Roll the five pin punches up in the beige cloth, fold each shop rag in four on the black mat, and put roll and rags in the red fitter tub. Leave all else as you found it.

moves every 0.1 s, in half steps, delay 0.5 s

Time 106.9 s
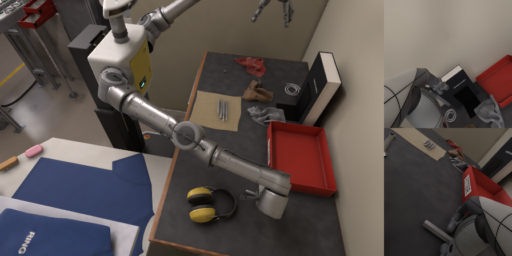C551 R568721337500600500537500593012t516530622i518571624m507547580r489543571e496656367 L575601462500600500402500522104t509510633i525388635m506387635r489387631e524593542

Rt501505500i500496500
hold
Rt501505500i501495500
Rt501505500i501495500
Rt501505500
Rt500502500i500496500
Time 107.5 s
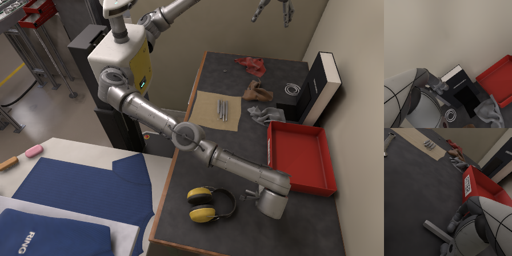C551 R568722337500600500537500593010t517532622i518570624m507547580r489543571e495656367 L575601462500600500402500522104t509510633i525388635m506387635r489387631e524593542

Ri499500500
Rt500504499i500497499r500500499
Rt501506498i501496498m500500497r500500497
hold
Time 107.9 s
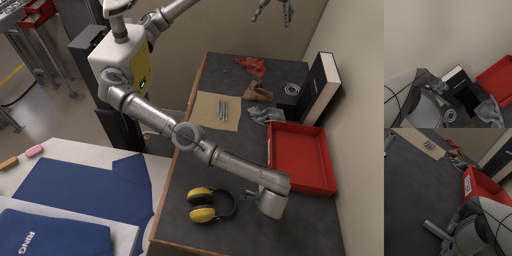C551 R568722337500600500537500593002t518538623i519565623m507547580r489543571e495656367 L575601462500600500402500522104t509510633i525388635m506387635r489387631e524593542

R493498508i501495498m500500496r500500497
R493498508t500505498m500500497r500500497
Rt500505499m500500497
Rm500501497r500501498
hold
R492500506
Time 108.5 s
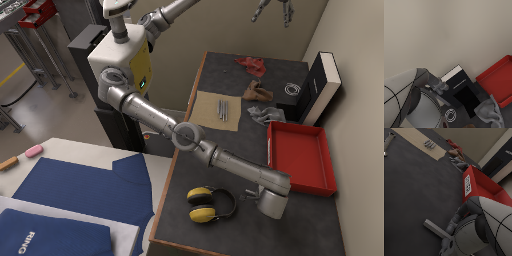C551 R568722337500600500537500593000t518539622i519564623m507547577r489543568e495656367 L575601462500600500402500522104t509510633i525388635m506387635r489387631e524593542

hold
R493498508
hold
hold
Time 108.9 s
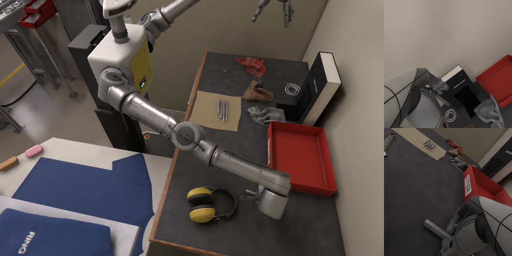C551 R568722337500600500537500593000t518539623i519564623m507548573r489544565e495656367 L575601462500600500402500522104t509510633i525388635m506387635r489387631e524593542

hold
R492494506
R492492506
R494488507e477528469
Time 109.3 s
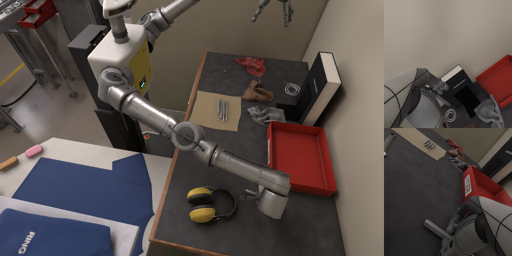C551 R568722337500600500537500593000t518539623i519564623m507548573r489544565e496656367 L575601462500600500402500522104t509510633i525388635m506387635r489387631e524593542

R494484507500498500500e461540458
R489482505t500505498i500495499r500501499e473524470
R489482505t500506497m500500499r500501498
R493478508t500507497i501493498m500500498r500501497
R492480510t500508497i501492497m500500497
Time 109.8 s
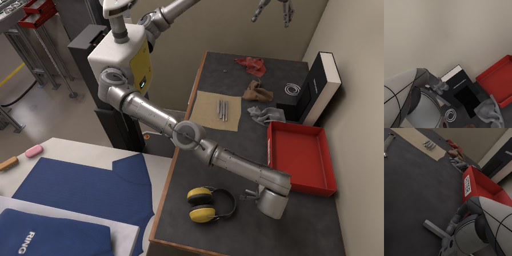C551 R568721338500600500537500593000t518540623i519563623m507548573r489544565e494657365 L575601462500600500402500522104t509510633i525388635m506387635r489387631e524593542

R493480508t500508497r500501498
R491482504t500509497m500501498r500501498
R493484508t500509497m500501498
R493488508t500509497
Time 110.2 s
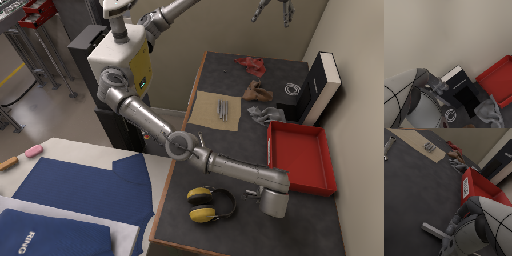C551 R568718337500600500537500593000t518541622i519562624m507548572r489545563e490660360 L575601462500600500402500522104t509510633i525388635m506387635r489387631e524593542

Rt500509497
Rt500508496
Rt500508496
Rt500508496i502492496
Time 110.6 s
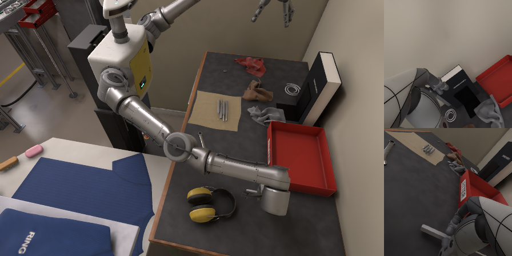C551 R567714337500600500537500593000t518541623i519562624m507548569r489547561e488661358 L575601462500600500402500522104t509510633i525388635m506387635r489387631e524593542

Rt500508497
Rt500508497
R493496508t500508497
Rt500508497
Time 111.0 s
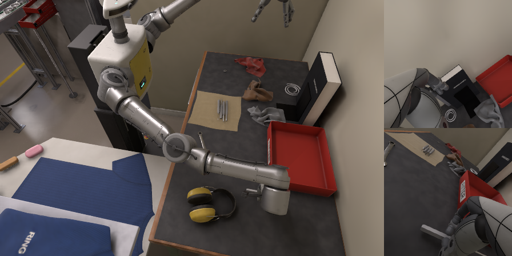C551 R567714337500600500537500593000t518541623i519562624m507549568r489547561e488660358 L575601462500600500402500522104t509510633i525388635m507387635r489387631e524593542

Rt500508497
Rt500508496
Rt500508496
Rt500508496
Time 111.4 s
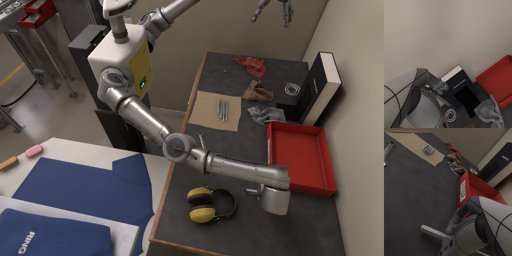C551 R567714338500600500537500593000t518541623i520562624m507549568r489547561e487661358 L575601462500600500402500522104t509510633i525388635m506387635r489387631e524593542

R490494507t500508497
R484488509500502500500t500508497
R478484510t500508497e468512473
R475478512500504500500t500508497
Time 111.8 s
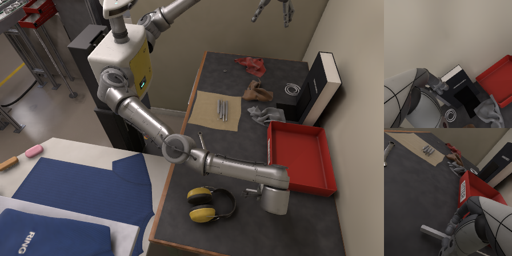C551 R567714338500600500537500593000t518541623i520562624m507549568r489547561e487661358 L575601462500600500402500522104t509510633i525388635m506387635r489387631e524593542

R469472514502506499500t500508497
R462466517502508499500t500508497
R459466521502508499500t500508497
R461466525502508499500t500508497
